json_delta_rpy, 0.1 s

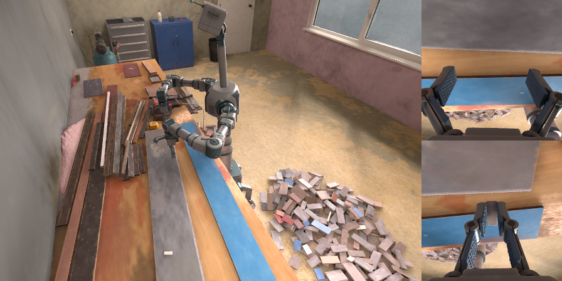R 443 -129 923, -1 -1 -100, 0 -100 1, 15. L 440 279 923, 0 0 -100, 0 -100 0, 96. Base. Camera 505 1506 1950, -20 -77 -61, -97 25 0

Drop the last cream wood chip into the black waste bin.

{"right": {"position": {"x": 0.0, "y": 0.6, "z": 0.1}, "grip": 0.00}, "left": {"position": {"x": 0.0, "y": 0.6, "z": -0.2}, "rotation": {"roll": -0.1, "pitch": 0.0, "yaw": 0.0}}, "base": {"forward": -3.4, "left": 27.9, "turn_left": -1.3}}
